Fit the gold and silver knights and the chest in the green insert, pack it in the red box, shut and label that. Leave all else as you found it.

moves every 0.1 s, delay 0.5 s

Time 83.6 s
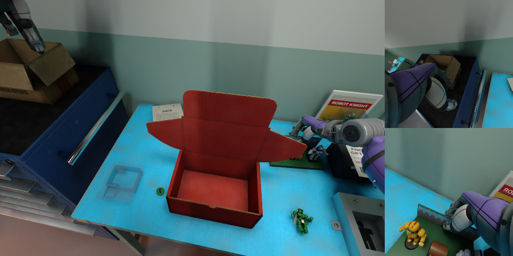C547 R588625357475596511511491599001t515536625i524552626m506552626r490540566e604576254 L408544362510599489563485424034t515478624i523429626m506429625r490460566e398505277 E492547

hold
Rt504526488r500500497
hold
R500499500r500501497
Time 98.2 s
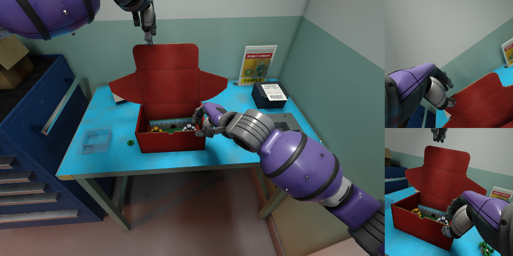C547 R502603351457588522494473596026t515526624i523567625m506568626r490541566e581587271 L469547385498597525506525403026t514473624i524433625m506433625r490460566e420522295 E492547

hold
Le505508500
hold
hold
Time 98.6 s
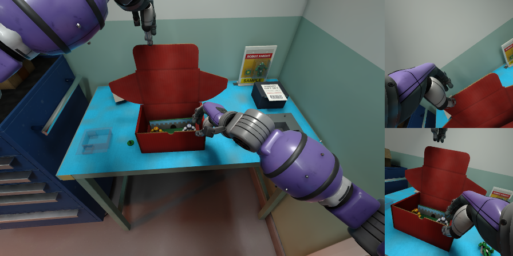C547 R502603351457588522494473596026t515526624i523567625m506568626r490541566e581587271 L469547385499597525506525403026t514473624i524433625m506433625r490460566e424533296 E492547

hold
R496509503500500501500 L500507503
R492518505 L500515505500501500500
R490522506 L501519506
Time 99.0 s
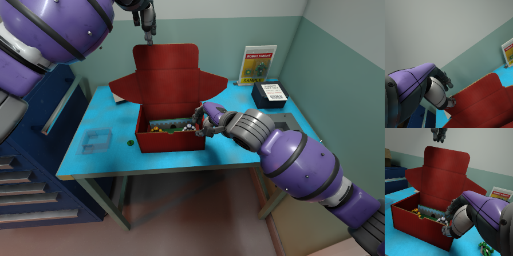C547 R502603352457587522494473596026t515526624i523567625m506568626r490541566e581587271 L469547385498597525506525403026t514473624i524433625m506433625r490460566e427538296 E492547

R491520506 L500517506501500500500
R495512503 L501518506501500500500
R499504501 L501516505
L501510503
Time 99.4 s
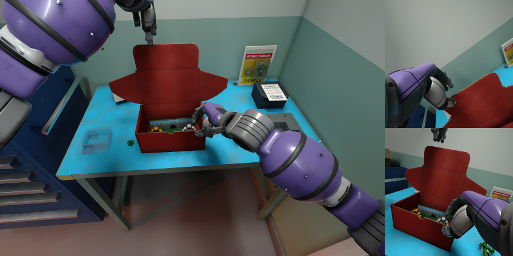C547 R501606352456587522494473596026t515526624i523567625m506568626r490541566e579588271 L469550386498597525506525403026t514473624i524433625m506433625r490460566e427540296 E492547

hold
hold
Rt500501501i500499501m500496500 Lt501496500i500503500m500503500
Rt500503501i500497501m500494500 Lt501494500i500505500m500505500
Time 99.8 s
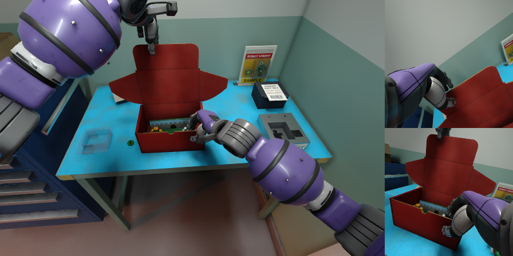C547 R498612354456587522494473596026t515526624i523567625m506568626r490541566e576590270 L470557388499597526505526404026t514473624i524433625m506433625r490460566e428543296 E492547

Rt500504500i500496500m500494499 Lt500494500i500505500m500505500
Rt500506500i500494500m500494500 Lt500495500i500505500m500505500
Rt500506500i500494500m500494500 Lt500495500i500505500m500505500
Ri500495500 Lt500495500i500505500m500505500
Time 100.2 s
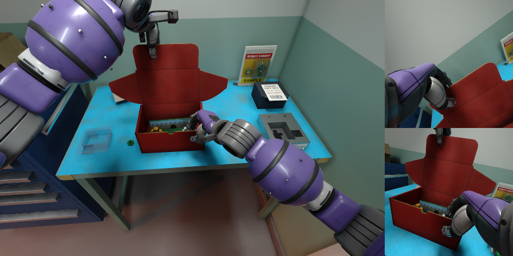C547 R498612354456587522494473596025t515526624i523567625m506567626r490541566e576590270 L470559389499597526505526404025t515473625i524433625m506433625r490460566e428544296 E492547

Rt500505500i500494500m500494500 Lt500495500i500506500m500505500
Ri500494500m500494500 Lt500495500i500506500m500505500
Rt500501500i500494500m500494500 Lt500495500i500506500m500505500
Rt500503499i500498499m500499499 Lm500503500
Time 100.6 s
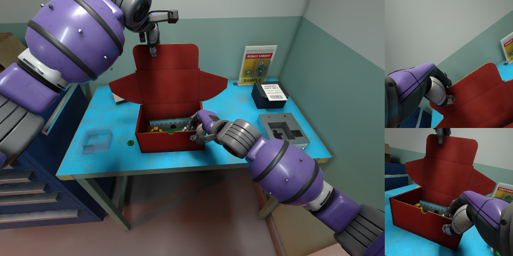C547 R498612354456587522494473596013t515532625i523561626m506559626r490541566e576590270 L470559389499597526505526404011t515466625i524440626m506440625r490460566e428544296 E492547

Rt501509497i499497498m500498498r500500499 Lt501490496i499505497m500504497r500500499
Rt502518494i499494497m500495496r500500497 Lt502480491i497509495m499508495r500500497
Rt503525489i498489495m499490494 Lt503474487i497512494m499511493
Rm499489494r500500497 Lt503475489r500500497
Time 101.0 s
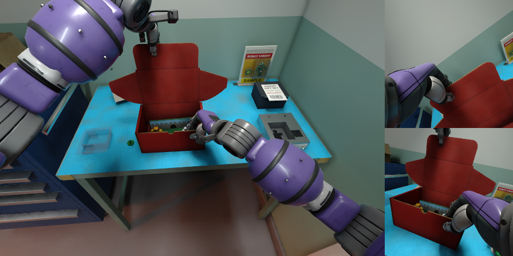C547 R498612354456587522494473596003t515535625i524554626m506552626r490541566e576590270 L470559389499597526505526404001t515462625i524446626m506445626r490460566e428544296 E492547

Ri497488495r500500497 Li497513495r500500497
Rt502522491
Rm499489494r500500497 Lr500500497
hold
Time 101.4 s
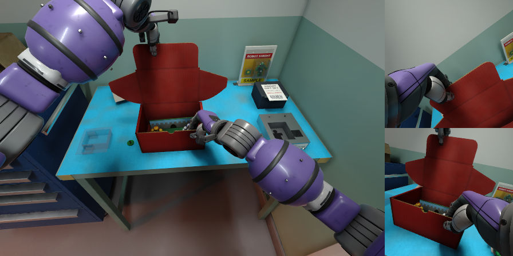C547 R498613354456587522494473596000t515539624i524553625m506551625r490541563e576590270 L470559389499597526505526404000t515459624i524447625m506446625r490460564e428544296 E492547

Rr500501497 Lr500499497
L500500500501501500500
L500501497508500501500
Rr500501498 L500501493516500501500r500499498
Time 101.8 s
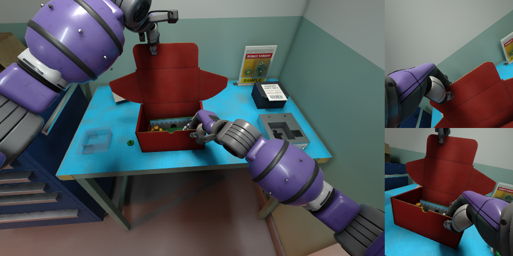C547 R498612354456587522494473596000t515539624i524553625m507551624r490541560e576590270 L470559389499597526505526404000t515459624i523447626m506446625r490460560e428544296 E492547

L500502490519500501500
L500503490519500501500e481522485
L501504491519500501500r500499499
L501505491520500501500
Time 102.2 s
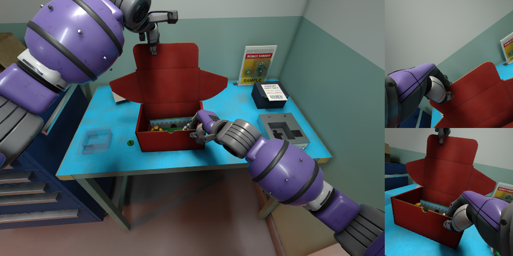C547 R498612354456587522494473596000t516539624i524553625m508551624r490542558e576590270 L470559388498595531505531405000t515459624i523447626m506446625r490459558e426546295 E492547

L500506491520500501500
L500508490520500502500
L500509490519500502500
L500511490520500501500
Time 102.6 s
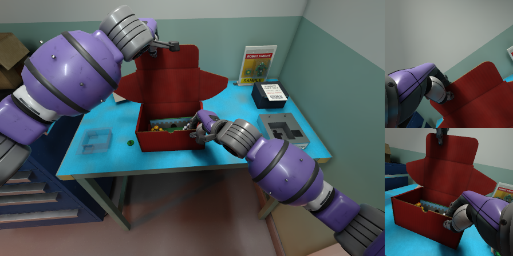C547 R498612354456587522494473596000t516539624i524553625m508551624r490543556e576590270 L470559385497583556504556417000t515459624i523446626m506446625r490458556e419556289 E492547

L499513490520500501500e499526481
L499514490520500502500e501523482
L499517490519499502500e505522482
L499519490518499501500
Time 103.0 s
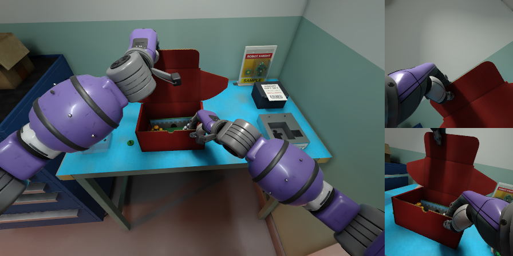C547 R498612354456587522494473596000t516539624i524553625m508551624r490543556e576590271 L470561382496564577503577437000t515459624i523446626m506446625r490457555e416567282 E492547

R500500500 L499521492516500501500
Rt502522490m497488493 L499523494515500501500t503479490i497515493m499513493
L499522496513499501500
L499522497511499501500
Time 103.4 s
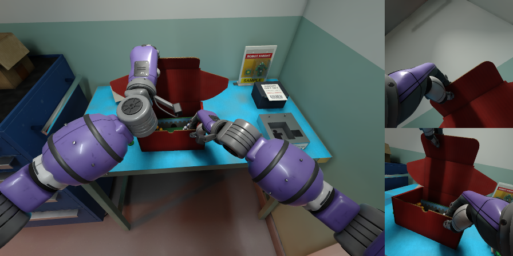C547 R498612354456587522495473596000t516539624i524553625m508551624r490543556e576590271 L471565377496538592502592462000t515458624i523446626m506445625r490457555e416577274 E492547

Rm503491495 L499522500508500501500
L499522502506500501500t502477490i496513495m498511495
L499521504505499500500
Rt502522491m500489494 L499520505503499500500
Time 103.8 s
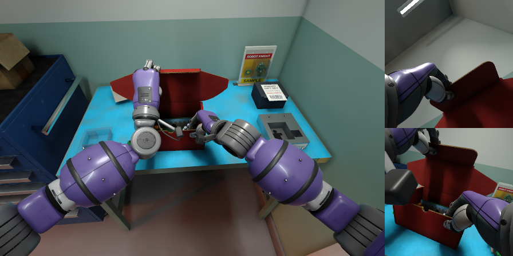C547 R498613354456587522494473596000t515539624i524553625m502550624r490543556e576590271 L471571374496516599501599484000t516458624i524446625m507446625r490457555e419583270 E492547

L499514504
hold
hold
L499502501496499500500t502482492i497511495m499510495
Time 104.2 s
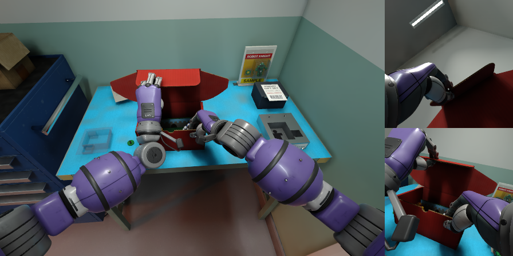C547 R498613354456587522494473596000t516540624i524553625m506551625r490543556e576590271 L471578373496504600500600496000t515460624i524447626m507446624r490457555e424585270 E492547

Rt501517493i498491496m499492495 L499496498494499500500t501494498i499504499m500503499
Rt500506498i499497499m500497499 L499492497493499500500t500501500i500499500m500499500
Rt500499500i500501500m500501500 L499489497493499500500t500501500i500498500m500498500
Rt500499500i500501500m500501500 L498485498490499499500t500502500i500498500m500497500
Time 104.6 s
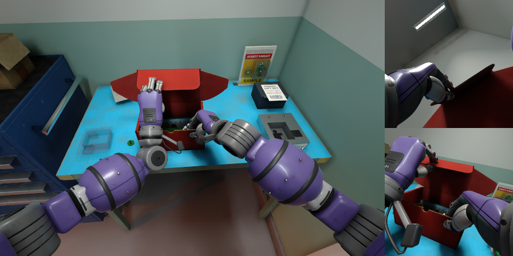C547 R498613355456587522495473596000t516539624i524553625m506551625r490543556e576590271 L471580374496501600500600499000t515460624i524446626m507445625r490457555e426585271 E492547

Rt500499500i500502500m500502500 L498482499486500499500t500503500i500498500m500497500
Rt500499500i500503500m500503500 L499479499483500499500t500506500i500494499m500495500r500501502e486494499
Rt500495500i500506500m500507500r500499502 L500477496483500499500t500510500i500488499m500490500r500501505
Rt500489499i500510500m500513500r500499505 L501479485488500500500i500490499m500492500r500502508
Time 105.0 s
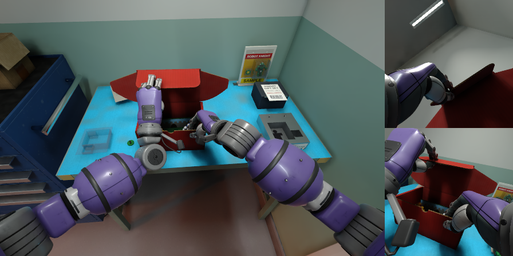C547 R498613354456587522494473596000t516538624i524554625m507551625r490543556e576590270 L471577372495509599500600491002t515461624i524444626m507444625r490457555e422585269 E492547

R501499500t500491500i500509500r500498506 L501481475492500500500t500506500i500495500m499496500r500502506
R504491498t499495500r500498506 L494484474492501497500i500501500r500501505
R508483496500501500500r500499505 L485487478490502494500r500500503
R511479495 L476493489488502491500e474485492
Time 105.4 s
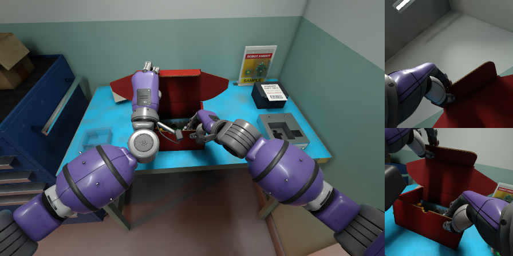C547 R498612354456587522494473596006t516535624i524557625m506555625r490542556e576590270 L471568371495532595502595468014t515467624i524438625m507438625r490458557e416583268 E492547

R513479497500501501500r500500502 L469497498486503488500e471481492
R519476507500501503500 L466499502486503487500e471479491
R525474516499502505500r500500501 L466499502486503487500e471477490
R530472522498503506500 L466499502486503488500
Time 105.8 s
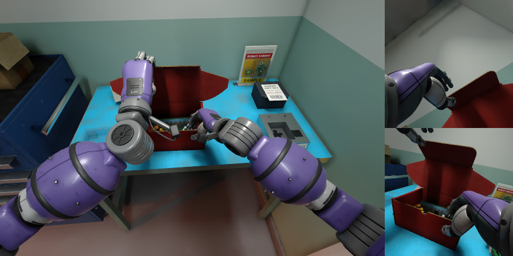C547 R499608354456587523495472596024t515527624i524566625m506566625r490540564e578589271 L468562360499544590505590456024t515472624i524433625m506433625r490460565e409581264 E492547

R532473524497503507500 L465500503486503487500
R532472524498503507500e518478509 L466503505485504487500
R532472525498503507500 L467506509485505487500
R532473526498503507500 L470511515487506487500
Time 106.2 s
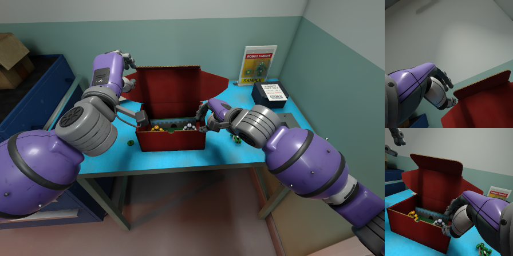C547 R508598356453585523498473596024t515527624i524566625m506566625r490540566e585584272 L454562360512561578518576438024t515472624i524434625m506434625r490459566e397572260 E492547

R530475527499504507500 L472517521488506487500
R523484528500503506500 L475523527488507487500
R515493529502502505500 L478526531489508487500
R508500528504502504500 L480525532491508488500
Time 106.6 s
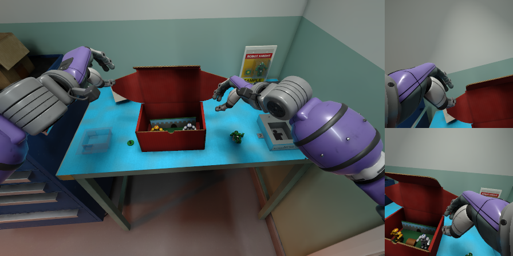C547 R521585366446581523505476597024t515527624i524566625m506566625r490540566e592575275 L441563362529573562526557422024t515472624i524434625m506434625r490459566e386561256 E492547

R504504526504502504500 L480523530492506489500e517500526
R502505517503501503500 L487516520495504493500e518509520
R501502507 L497509508
L500502501500501499500
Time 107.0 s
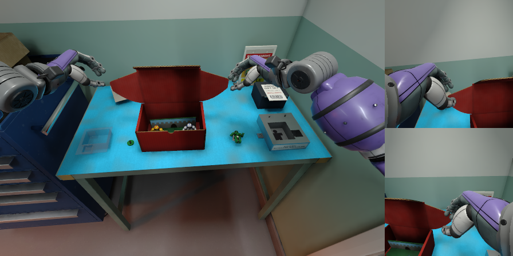C547 R531578378439575525511477597024t515527624i524566625m506566625r490540566e593570280 L430572372549575545526537411024t515472624i524434625m506434625r490459566e385554260 E492547

R500500499
hold
hold
L501500500
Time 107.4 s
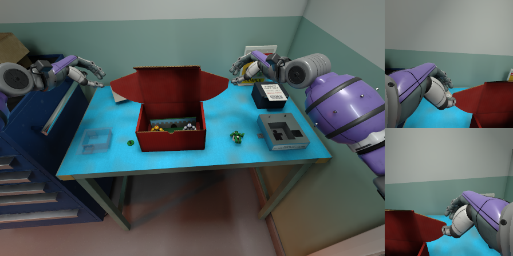C547 R532579386436572529514473595024t515527624i524566625m506566625r490540566e589571282 L425579381560572535523527406024t515472624i524434625m506434625r490459566e391555267 E492547

R499502502499500500500 L502501503498500500500
R496506510494501499500 L506505513494500500500
R492510515491501499500 L510509520491500500500
R489513513494501499500 L512512517
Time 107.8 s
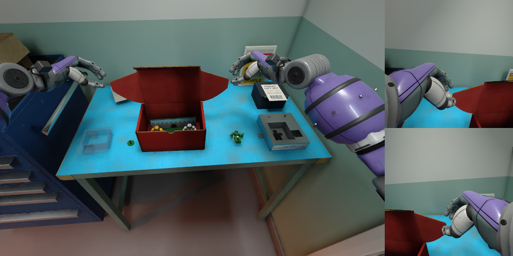C547 R532579386437572529514473595024t515527624i524566625m506566625r490540566e589571282 L425579381560572535523527406024t515472624i524434625m506434625r490459566e391556267 E492547

R488515507 L513515510498500501500
R488514503 L513516505
R488512503 L512514505
R494508503 L506508504500500500500
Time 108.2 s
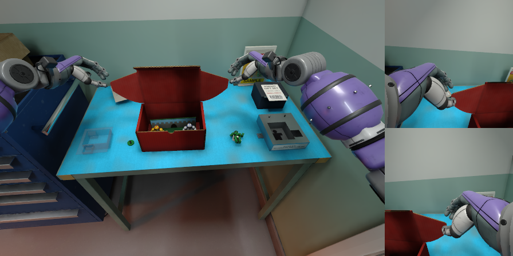C547 R531581390437574524514480597024t515527624i524566625m506566625r490540566e585570287 L428581385561574529522520405024t515472624i524434625m506434625r490459566e396554274 E492547

hold
hold
Rt500504500i500497500m500497500 Lt500497500i500504500m500504500
Rt500505500i500496500m500496500 Lt500496500i500505500m500505500
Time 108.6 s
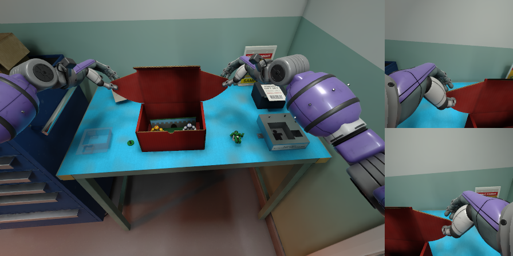C547 R526588392438575523515482597024t515527624i524566625m506566625r490540566e580572289 L433588389560575528522518404024t515472624i524434625m506434625r490459566e402556278 E492547

R500500500i500495500m500496500 Lt500496500i500505500m500505500
Rt500504500i500495500m500495500 Lt500496500i500505500m500505500
Rt500504500i500495500m500495500 Lt500496500i500505500m500505500
Rt500504500i500495500m500495500 Lt500496500i500505500m500505500
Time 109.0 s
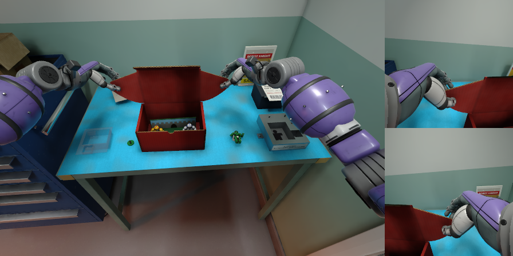C547 R525588392438575524515482597023t515528624i524566625m506566625r490540566e580572289 L433588389560575528522518404023t515472624i524435625m506434625r490459566e402557278 E492547

Rt500504500i500495500m500495500 Lt500496500i500506500m500505500
Rt500505500i500495500m500495500 Lt500496500i500506500m500505500
Rt500505500i500495500m500495500 Lt500495500i500506500m500505500
Rt500505500i499495500m500495500 Lt500495500m500504500
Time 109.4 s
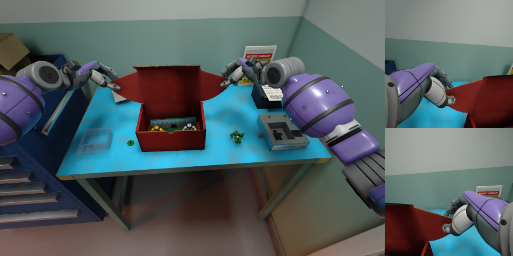C547 R525588392438575524515482597012t515533624i524560625m506560625r490540566e580572289 L433588389560575528522518404011t515467624i524441626m506441625r490459566e402557278 E492547

Rt500504498i499498499m500499499 Lt500496499i499503499m500502499
Rt501510496i498496498m499496497r500500498 Lt501489496i498506497m500504497r500500498
Rt502517493i498494497m499494496r500500497 Lt502483493i497508496m500506496r500500497
Ri498493497m499493496 Lt502483493m500507496
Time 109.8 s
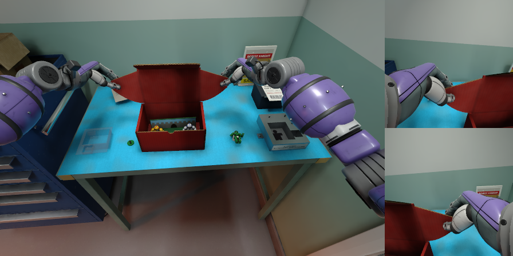C547 R525588392438575524515482597002t515537625i524554626m507554625r490540566e580572289 L433588389560575528522518404002t515463625i524447626m506447626r490459566e402557278 E492547

Rt502516494m499492496r500500497 L500500500t501483494i497509497m499508496r500500497
Rr500500497 Lr500500497
R500500498499502501500t502514495m500493497 L500500498499498499500t501485495
R498500491495507502500t502513495i499494497m500494497r500500497 L502500491495493498500t501486495i498508497m500507497r500499497
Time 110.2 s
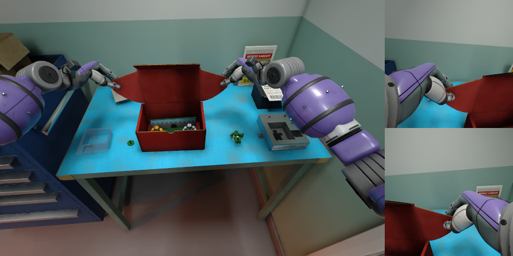C547 R525588392438575523515482597000t515539624i523552625m506553625r490540564e580572289 L434588389560575528522518404000t516462624i524448625m506448625r490459564e402557278 E492547

R497499485492513503500t501512496i499495498 L504500485492487497500t502487495m500506497
R496499483491515503500r500501497 L506500483492485496500i499507497r500499497
R494499483491515504500t502511496m500494497 L507499483492485495500t502488496e489498490
R493500482491516504500i500496499r500501498 L509500483492485495500i499506498r500499498e492500492
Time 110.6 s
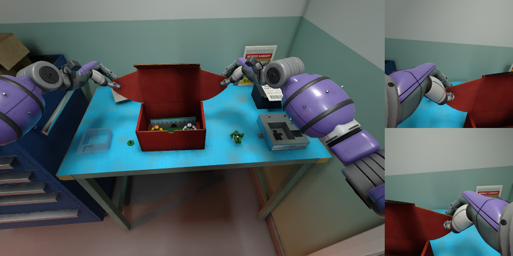C547 R525588392438575524516482597000t515539624i523552625m506553625r490540561e580572289 L434588389560575528523517404000t515462624i523449626m506448625r490459560e402557278 E492547

R492500482492516505500t503510497r500501499 L510500484493485494500e495503494
R490500483494514506500r500501499e492510496 L511501485495486493500m499505498r500499499
R488501485496513507500i499496498m499495498r500501499e491510495 L512501486497487493500
R487502485497513508500r499501499 L514502486498487492500
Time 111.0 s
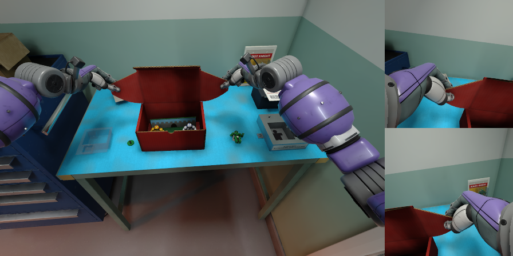C547 R524588385440575527536495593000t513539624i523552625m506553625r490541558e579576286 L435588382558575531543504410000t515462624i524449625m507448625r490458557e395555272 E492547

R488502484498514508500 L514502486499486492500
R488502485498514508500 L514502487499487492500
R487502486498514508500 L515502488499487492500
R485501489499514508500 L516502491499486491500m500503499
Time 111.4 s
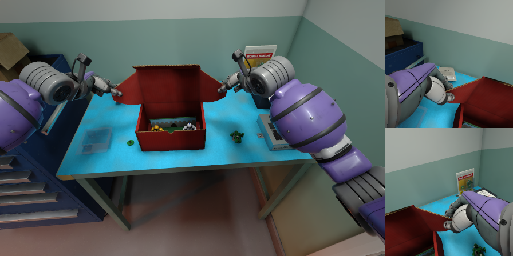C547 R521588379440573534556507583000t515539624i524552625m506553624r490542556e576581283 L438588375557573538562493422000t515462624i524449626m506449625r490457556e393557269 E492547

R482501491500515509500 L519502493500485490500
R481501493500516510500 L521501495501485490500
R480501493500515511500 L521501495501485490500
R479501493499515511500e474506498 L521501496501485489500e518513508
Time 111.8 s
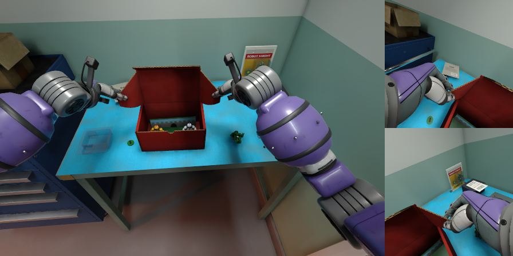C547 R517588373440567545571517569000t515538624i524552625m506552624r489543556e569587280 L443588370556567549575484436000t515463625i524449626m506449624r490457556e395562267 E492547

R481503493500514509500t499512496m500494498e481502501 L520503495501487490500
R486506491501510505500e492502499 L516506493501491494500
R491511489501505502500e498504494 L511511490501495498500
R494514488502503501500e500507489 L507514489502497500500
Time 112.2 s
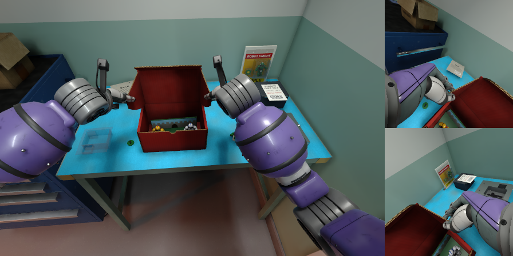C547 R510589370444559559582527551002t516537624i524554625m506555625r489543556e557592278 L450589368551559563586474455001t517463625i524448626m506447625r490457556e401569269 E492547

R496515489503501500500 L505515490503499500500t501487496m499509496
R497516490503500499500 L504517491503500501500
R498517491503500499500 L502518491503500502500
R498518491503500499500e499510483 L502519492503499502500
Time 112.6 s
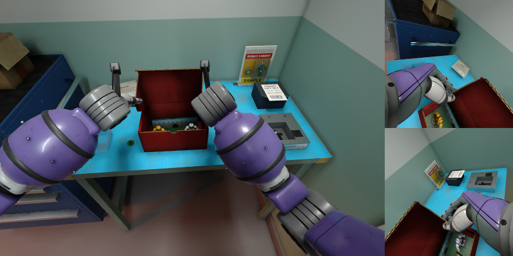C547 R506591367451554568587532536004t515536625i524555626m506556626r489543556e553593278 L455591365544554572590468470003t515463625i524446627m506444627r490457556e407574270 E492547

R498518493503500498500t504512497m499492496 L502519494502499502500e506514489
R498519494504501498500 L502520495502500502500e510519486
R498516495503500499500 L502518496503500502500e510517486
R498511497501499500500 L501512498t504488496e506510491
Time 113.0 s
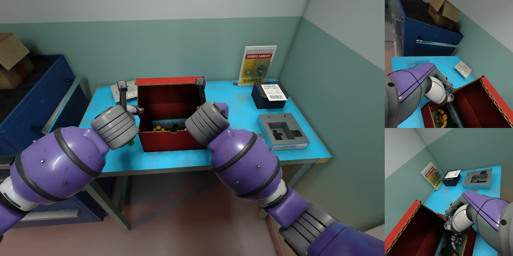C547 R506597363455551573589529535003t512537624i525555626m506556626r489543556e554596272 L455597361540551576591472471002t514463624i525447627m506445626r490457556e407578266 E492547

R498504499500499500500 L501506499
hold
Rt504511496i497492497
Rt504509497i498494498m500495498 L501502500t502492498i498505498m500505498
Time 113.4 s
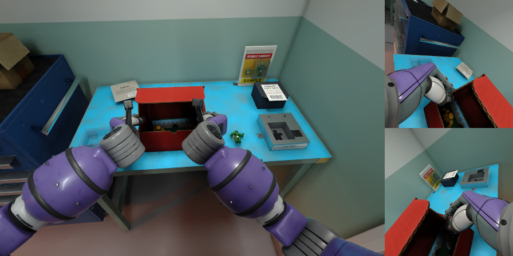C547 R506604361458548577591524534001t513538624i525555626m506555625r489543556e554599266 L455603359537548580593477472001t514463624i524448626m506446626r490457556e410585261 E492547

Rt503507497 L500499500499500500500t500498500i500501500m500501500
Rt503506498i499495498m500496498 L500497500500500500500t500501500i500499500m500499500
Rr501500501 L500497500t500501500i500499500m500498500
Rt501506499i499496499m500497499r501500502 Lt500502500i500498500
Rm500498499r500499502 Lt500502500i500497500m500497500
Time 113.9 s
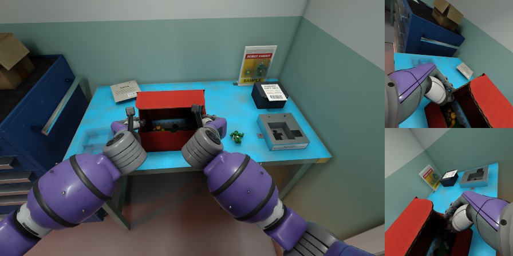C547 R506605361458548577591524535001t514538624i524555626m506554625r489543556e554599266 L455604359536547580593477472001t515463624i524447626m506446626r490457556e411586259 E492547

Rt500505499r500499502 Lt501506499i500489500m500493499r500501502
Lt501509499i499487499m500489499r500501505
Rr500500502 Lt501507500i499490499m500492499r500501505
Lt500503500i499496499r500501505
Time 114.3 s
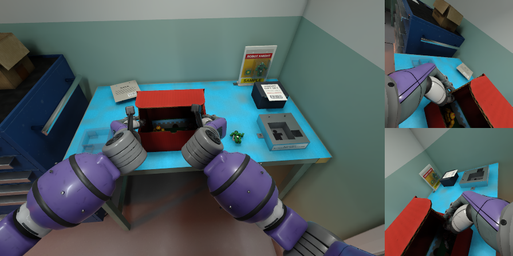C547 R506604361458548577591524535002t516537624i524555625m506554625r490543557e554599266 L455603359536547581593477472005t514465625i524446627m506444626r490457556e411586259 E492547

Lr500501505
Lr500501505
Rt499505498 L500498498
Rr500499501 L500493492
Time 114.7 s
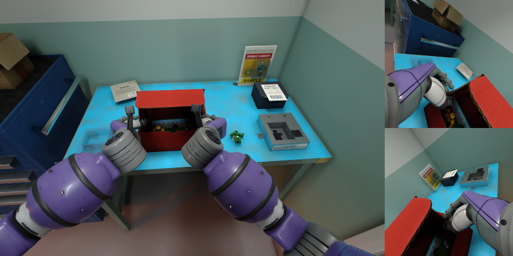C547 R506604360458548577591524535002t516537625i524555626m506554625r490542559e554599266 L455603359536547580593477472023t515473624i524434626m506435625r490458560e411585260 E492547

L500489485
L498487480
L495486480500502501500t500505500i500496500m500495500e484494491
L489486487498507505500t500510500i500490500m500490500
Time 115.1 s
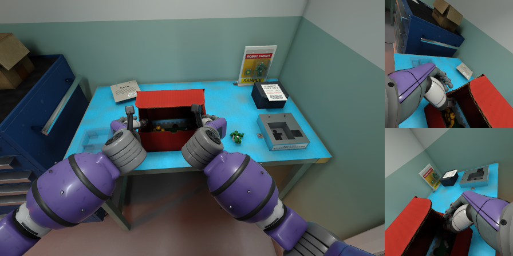C547 R506604360458548577591524535002t516537625i524555626m506554625r490542560e554599266 L455603358536547580593477472024t515473624i523433625m506434625r490459566e411585259 E492547

L484485493496512508500t500510500m500490500
L483486497495514509500
L484487500495515510500
L485488501495515510500
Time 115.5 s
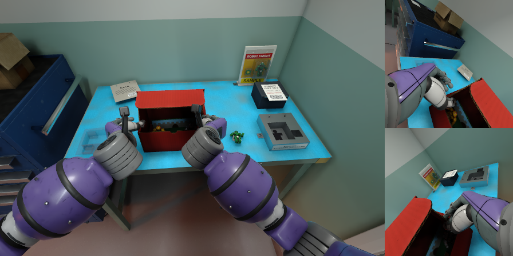C547 R506605360458548577591524535002t515537624i524555626m506554625r490541561e554599266 L454597351537547580593478471026t515474624i523433625m506433625r490459566e406584256 E492547

L486487501495515510500
L488486502496514510500
L491485503496514511500
L494485504495514511500e489476506
